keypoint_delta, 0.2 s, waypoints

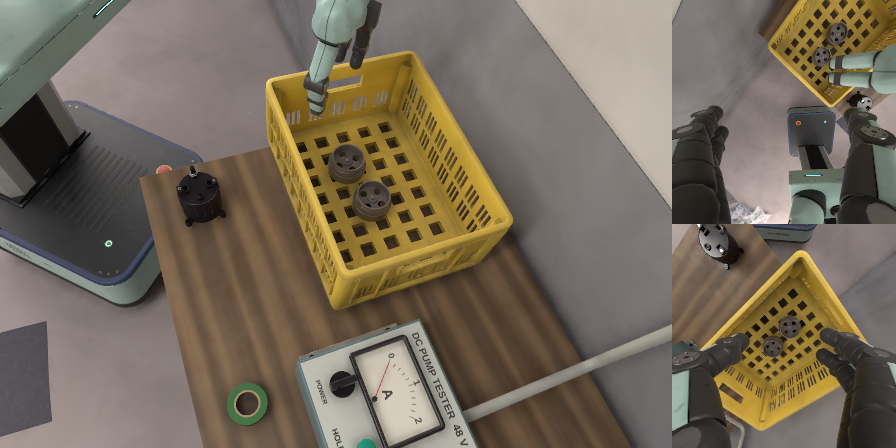R 56 583 569, 0 100 0, 41 0 91, 92, tips 0 -58 176, 15 57 178, -15 56 178. L 85 423 760, 0 100 0, -41 0 -91, 152, tips 0 92 177, 15 -91 178, -15 -91 178. Camera 847, 9 88 47, 99 -10 0

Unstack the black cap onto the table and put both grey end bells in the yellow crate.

done
